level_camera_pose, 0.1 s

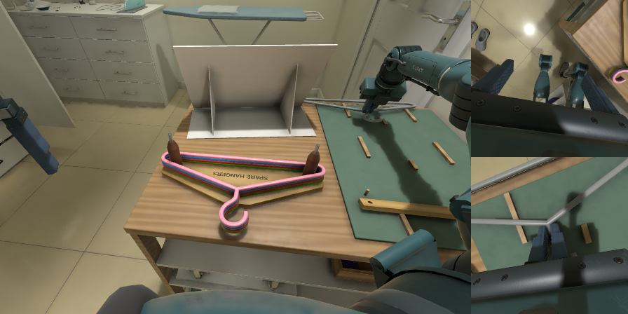R 458 386 655, 12 92 37, 97 -3 -23, 8. L -294 193 170, 0 100 0, 91 0 41, 110. Base. Head -24 43. Camera 431, 0 68 73, 100 0 0
R614597414512592537597497477008 L427548293500600500591500541110 B500500500 E500500

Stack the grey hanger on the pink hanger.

R617590412512592537597497477000 E501500
